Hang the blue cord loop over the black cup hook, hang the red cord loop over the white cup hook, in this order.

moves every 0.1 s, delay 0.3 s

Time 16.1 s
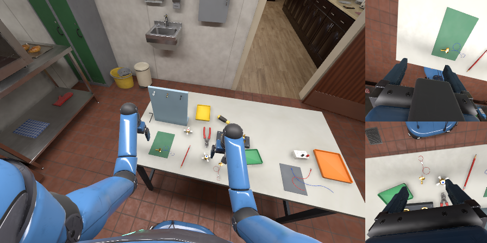C551 R550690336500600500401500515094e552654259 L436690367500600500599500485094e443648289

hold
B500504504
B502515514
B503529526
B504540536
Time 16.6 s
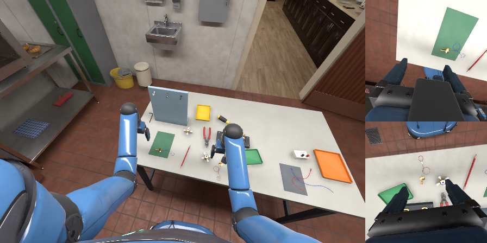C551 R550690336500600500401500515094e552654259 L436690367500600500599500485094e443648289

R492499502 B504548543
B504551546
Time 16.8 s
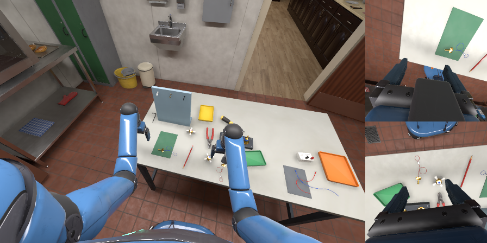C551 R549690336499600500401499515094e551654259 L435689367499600500599501485094e442649290

B504549544
B503543539
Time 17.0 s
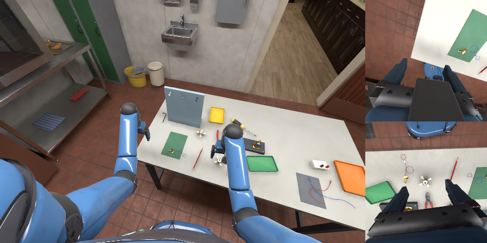C551 R549690336499600500401499515094e554654258 L435689367499600500599501485094e445648289

L505496497 B502533531
B502519519
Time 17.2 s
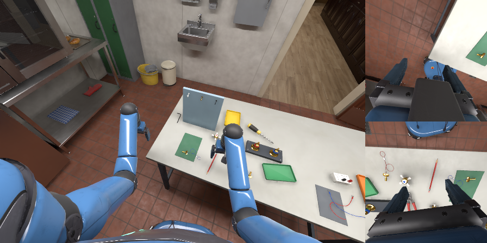C551 R551690335500600500401500515094e557654256 L437690366500600500599500485094e449648288

hold
hold
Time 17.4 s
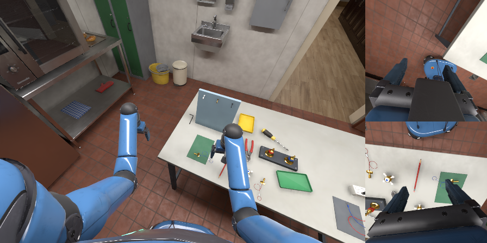C551 R551690335501600500401501515094e557654257 L437690366501600500599499485094e448648288

hold
hold
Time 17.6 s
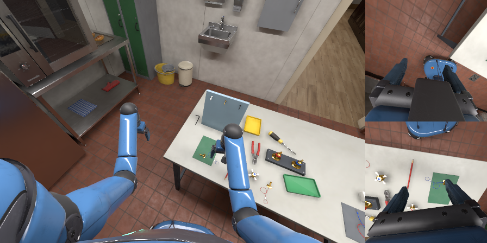C551 R551689336501600500401501515094e555654259 L437690367501600500599499485094e446648289

hold
hold
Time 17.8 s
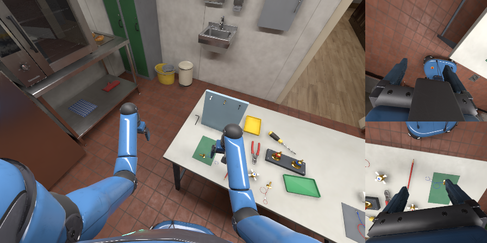C551 R550690336500600500401500515094e552654259 L436690367500600500599500485094e443648289

hold
hold
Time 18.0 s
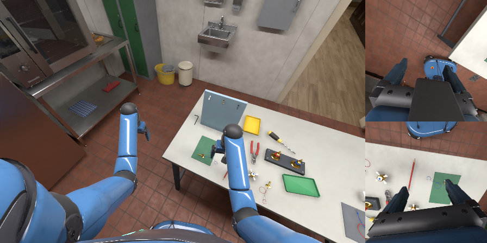C551 R549690336500600500401500515094e551654259 L435689367500600500599500485094e441648289

hold
hold
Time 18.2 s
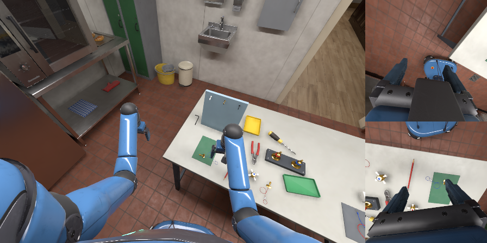C551 R550690336500600500401500515094e553654259 L436690367500600500599500485094e444648289

R500504502502495500460
R497509505505490499460
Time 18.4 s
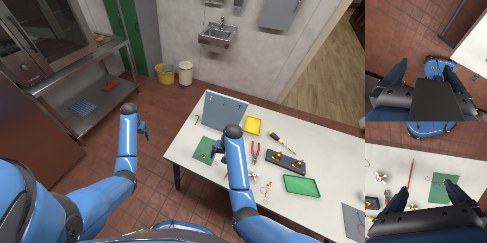C551 R550690336500600500401500515094e553654259 L436690367500600500599500485094e443648289

R496515509509483500460
R496520512512476501460
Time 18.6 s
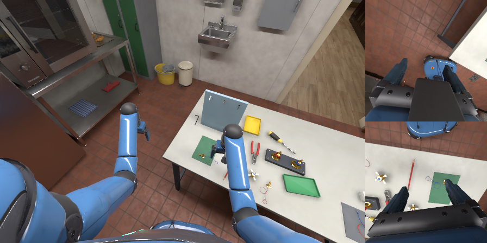C551 R550690336500600501401500514094e552654259 L436690367500600500599500485094e442648289

R497524513514473502460
R497526513515471504463
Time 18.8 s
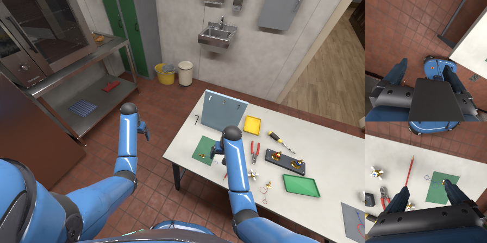C551 R549693338500600506400500504082e552655258 L436690367500600500599500485094e443648289

R497527513515470505500
R497526513515470507500
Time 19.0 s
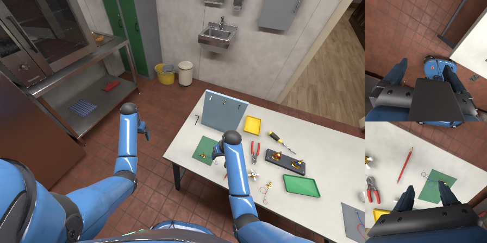C551 R549698340497599515401499484055e553656254 L436690367500600500599500485094e443648289

R497525513513472508500
R498523511511475508500
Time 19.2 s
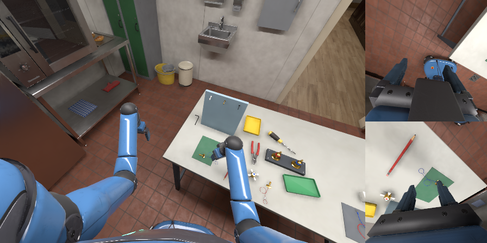C551 R548704343489596524407499462047e553656251 L436690367500600500599500485094e443648289

R499516508508481507500
R500510505505488505500
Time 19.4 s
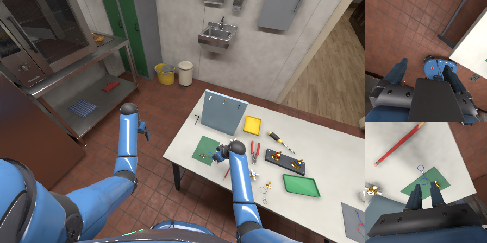C551 R547710346477593530419499442024e554657249 L436690367500600500599500485094e443648289

R500505502503494502500
hold
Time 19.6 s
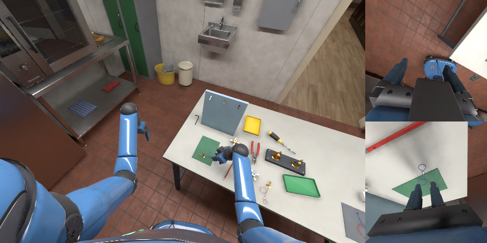C551 R547714349467589532430500428024e556657250 L436690367500600500599500485094e443648289

hold
hold
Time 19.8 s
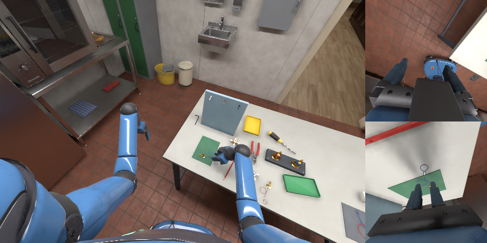C551 R546716349461587532436500423024e556656252 L436690367500600500599500485094e443648289

hold
hold
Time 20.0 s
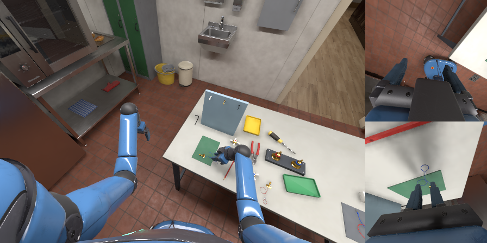C551 R546716350461586532436500423024e557656252 L436690367500600500599500485094e443648289

R499500500
hold
hold
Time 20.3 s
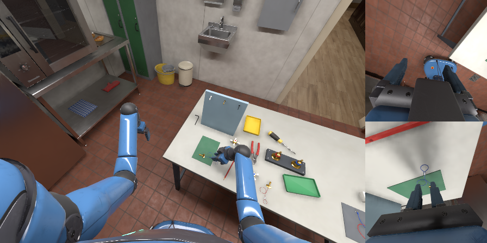C551 R547716350462586532436500423024e557656252 L436690367500600500599500485094e443648289

hold
R500508500499501500491
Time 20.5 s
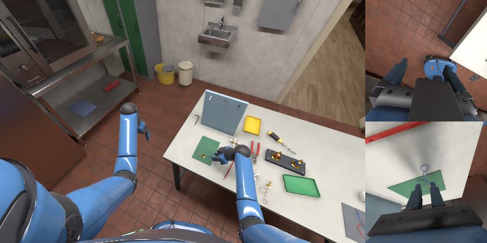C551 R546716350462586532436500423024e556656252 L436690367500600500599500485094e443648289

R500515499499502500500
R500515500500502500500
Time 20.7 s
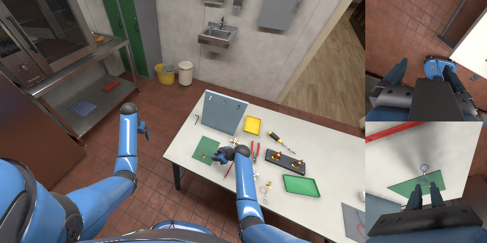C551 R546716350462586532436500423024e557656252 L436690367500600500599500485094e443648289

R500513500
R500511500
